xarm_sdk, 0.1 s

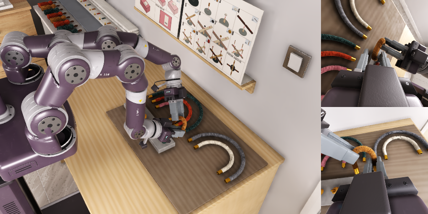R 516 -197 95, 85 -2 -53, 1 -100 5, 15. L 545 -139 113, -21 -61 -76, -83 -31 47, 36. Base. Camera 36 -864 973, 37 64 -67, 86 -51 0
right.set_servo_cartesian([515.6, -197.3, 95.1, 174.1, -57.9, 5.5])
right.set_gripper_position(134)
left.set_servo_cartesian([544.8, -139.3, 113.4, 148.3, -26.1, -54.2])
left.set_gripper_position(323)
base.move(0.0, 0.0, 0.0)

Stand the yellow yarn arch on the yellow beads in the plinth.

right.set_servo_cartesian([515.5, -197.2, 95.2, 174.0, -57.9, 5.5])
right.set_gripper_position(0)
left.set_servo_cartesian([545.1, -139.2, 113.2, 148.2, -26.1, -54.2])
left.set_gripper_position(0)
base.move(0.1, 0.1, 0.0)
